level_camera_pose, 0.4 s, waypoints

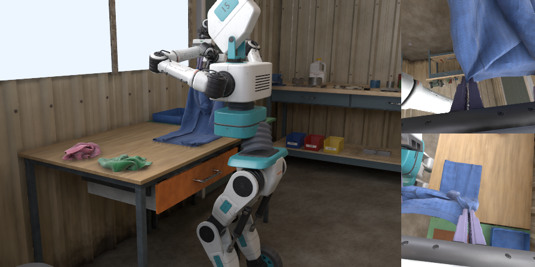R -7 124 2343, -17 94 -29, -85 1 52, 4. L 147 130 2235, 47 43 77, -85 0 52, 4. Base. Camera 1303, 0 22 98, 100 0 0
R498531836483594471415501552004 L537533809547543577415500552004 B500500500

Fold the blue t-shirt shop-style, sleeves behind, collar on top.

R493538828485596475415500552000 L532540801547546576415500553000 B499500500
